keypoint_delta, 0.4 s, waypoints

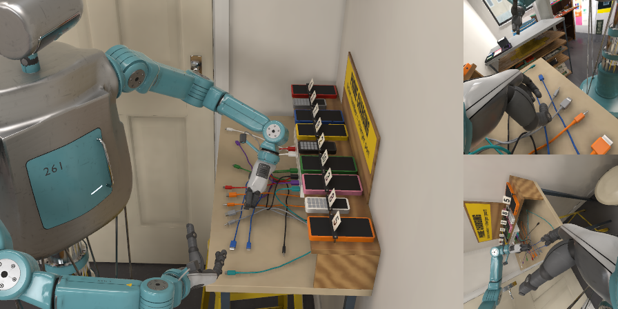R -53 871 932, 8 -21 98, 58 80 12, 96, tips 15 -12 123, 21 106 124, 4 106 125. L 48 1023 1256, -29 96 3, 11 0 99, 8, tips 18 -31 107, 18 -63 108, 6 -44 74. Base. Camera 1072, 0 56 83, 100 0 0

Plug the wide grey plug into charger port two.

R500500500t500500500 L462535523518508486541508479t500500500i500501500m500500499 B500500500
